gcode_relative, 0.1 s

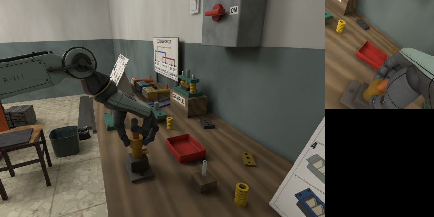R 500 262 108, -1 0 -100, 96 28 -1, 32, tips 20 30 149, 31 81 150, 7 81 150, -13 50 68. Camera 562 -252 396, 4 93 -35, 100 -5 -3

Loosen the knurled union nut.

G91 G1 X0.2 Y0.5 Z0.0 A0.1 B-0.1 C5.8 S17.1
